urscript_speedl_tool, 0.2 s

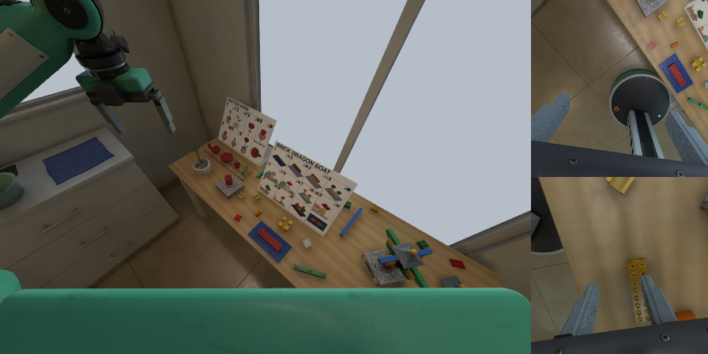R 399 731 -22, 1 100 0, 68 -1 73, 48. L -286 248 359, 0 100 0, 100 0 0, 110. Base. Camera 826, 0 77 64, 100 0 0

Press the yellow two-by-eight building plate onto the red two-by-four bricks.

speedl(in_tool([-0.206, 0.077, 0.028, 0.00, 0.00, 0.00]), a=5) # right
rq_move(143) # right
speedl(in_tool([0.000, 0.000, 0.000, 0.00, 0.00, 0.00]), a=5) # left
rq_move(0) # left
set_base([0.000, 0.000, 0.00])
